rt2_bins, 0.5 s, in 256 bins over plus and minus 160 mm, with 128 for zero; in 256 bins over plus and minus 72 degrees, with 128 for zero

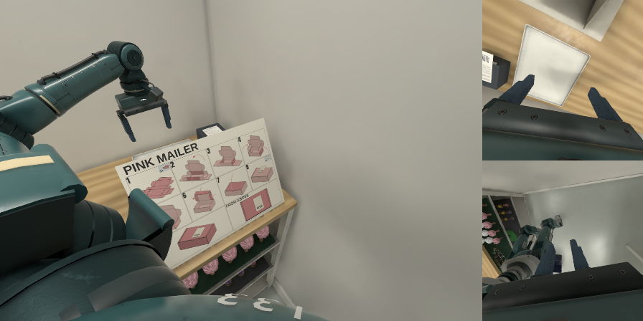R 137 -424 1160, 2 14 -99, -18 -97 -14, 30. L 322 600 1095, -1 0 -100, -99 14 1, 105. Base. Head 39 40. Camera 96 53 1408, 59 48 -64, 63 -78 0

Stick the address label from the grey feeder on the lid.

0 128 128 128 128 128 128 186 128 128 128 128 128 128 12 131 124 124 128 128
